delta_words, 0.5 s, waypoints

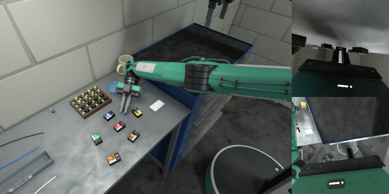R 298 303 746, 0 100 0, 70 0 72, 110. L -84 627 515, -21 52 -83, 97 0 -25, 10. Camera 1545, 2 72 69, 100 -3 0

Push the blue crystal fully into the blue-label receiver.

R near 1 tipaway 0 L left 17 up 43 near 11 tipaway 27 ccw 17 tipright 2 close 2
